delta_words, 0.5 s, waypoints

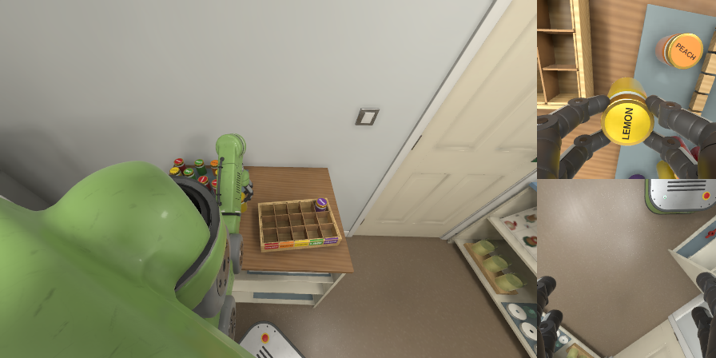R 507 601 -70, 0 100 0, -74 0 67, 126, tips 18 -74 147, 18 74 147, -18 74 147, -18 -74 147. L -118 625 483, -1 100 1, -100 -1 -9, 31, tips 19 24 146, 18 -23 146, -18 -22 146, -18 24 146. Base. Head 42 47. Camera 1667, 0 73 68, 100 0 0

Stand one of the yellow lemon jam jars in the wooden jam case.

R right 0 tipaway 0 L right 189 up 12 near 67 tipaway 0 close 15t500483494i500524491m500522491r500478492 B500500500 E499500
